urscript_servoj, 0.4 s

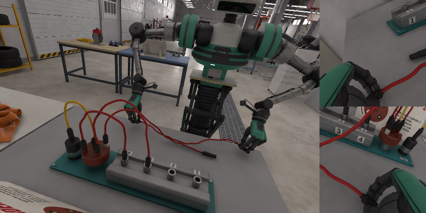R joints 10 87 -54 114 14 -23 92, 377 -352 46, 5 23 -97, 98 -19 1, 11, tips 17 34 124, 23 60 125, 7 60 125, -10 43 56, -22 42 51. L joints 21 71 -67 126 3 -47 96, 354 193 47, 5 -26 -96, -99 -14 -2, 12, tips 13 -35 123, 24 -61 125, 6 -62 125, -10 -43 56, -22 -42 51. Torso joints 361. Base. Camera 1018 -91 523, -85 -19 -48, -28 95 11
servoj([0.1735, 1.5111, -0.9339, 1.9811, 0.2483, -0.3964, 1.6069]) # right
rq_move(225) # right
set_thumb([0.017, 0.034, 0.124]) # right
set_index([0.023, 0.060, 0.125]) # right
set_middle([0.007, 0.060, 0.125]) # right
set_ring([-0.010, 0.043, 0.056]) # right
set_little([-0.022, 0.042, 0.051]) # right
servoj([0.3718, 1.2313, -1.1740, 2.1907, 0.0519, -0.8143, 1.6794]) # left
rq_move(224) # left
set_thumb([0.013, -0.035, 0.123]) # left
set_index([0.024, -0.061, 0.125]) # left
set_middle([0.006, -0.062, 0.125]) # left
set_ring([-0.010, -0.043, 0.056]) # left
set_little([-0.022, -0.042, 0.051]) # left
set_torso([0.361])
set_base([0.000, 0.000, 0.0000])

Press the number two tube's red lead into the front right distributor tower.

servoj([0.1639, 1.5957, -0.8998, 2.0982, 0.1022, -0.4208, 2.0570]) # right
rq_move(255) # right
set_thumb([0.017, 0.060, 0.113]) # right
set_index([0.022, 0.047, 0.120]) # right
set_middle([0.006, 0.047, 0.119]) # right
set_little([-0.021, 0.041, 0.051]) # right
servoj([0.3034, 1.2829, -1.0717, 2.2588, -0.0174, -0.7064, 1.9800]) # left
rq_move(255) # left
set_thumb([0.018, -0.068, 0.107]) # left
set_index([0.021, -0.044, 0.118]) # left
set_middle([0.005, -0.045, 0.117]) # left
set_ring([-0.010, -0.042, 0.056]) # left
set_little([-0.021, -0.041, 0.052]) # left
set_base([0.000, 0.000, -0.0001])
